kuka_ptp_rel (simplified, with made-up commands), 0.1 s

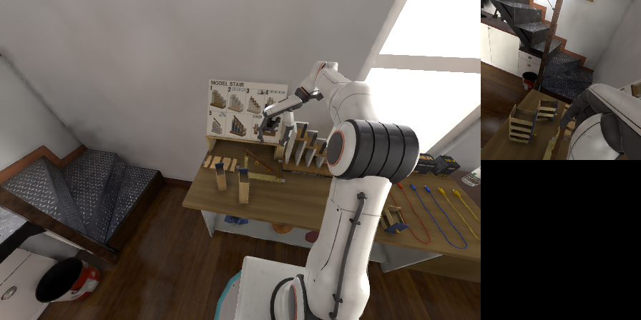R joints 1 27 70 -2 120 -124, 579 133 285, -29 2 -96, 4 100 1, 43, tips 21 22 177, 21 111 178, 9 62 105, -14 57 94, -30 56 85. Torso joints 450. Base. Camera 22 171 718, 69 12 -71, 18 -98 0

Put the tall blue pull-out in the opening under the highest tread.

PTP_REL {A1 -2.69, A2 -0.39, A3 2.21, A4 -0.16, A5 -0.80, A6 -1.79}
